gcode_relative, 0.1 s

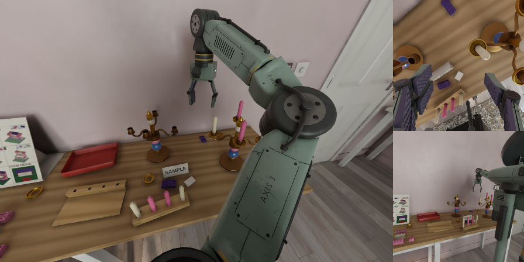R 726 -154 339, 0 0 -100, -56 -83 0, 78. Base. Camera 241 -19 561, 78 -18 -59, -22 -98 0

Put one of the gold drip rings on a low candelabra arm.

G91 G1 X-7.1 Y-22.6 Z-2.2 A0.2 B0.1 C-1.4 S77.7
